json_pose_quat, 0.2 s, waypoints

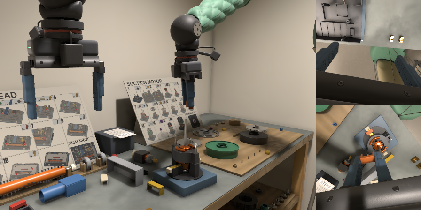R 548 8 1063, -3 -7 -100, -91 41 0, 25. L 456 407 1106, 0 0 -100, 0 -100 0, 110. Base. Camera -29 580 1204, 77 -61 -18, -62 -79 1
{"right": {"position": [0.548, 0.008, 1.063], "rotation": [0.029, 0.544, -0.839, 0.020], "gripper": 0.025}, "left": {"position": [0.456, 0.407, 1.106], "rotation": [0.000, -1.000, 0.000, 0.001], "gripper": 0.110}, "base": [0.000, 0.000, 0.000]}

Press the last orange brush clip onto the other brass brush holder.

{"right": {"position": [0.538, 0.054, 1.074], "rotation": [0.027, 0.649, -0.760, 0.024], "gripper": 0.000}, "left": {"position": [0.457, 0.407, 1.106]}}
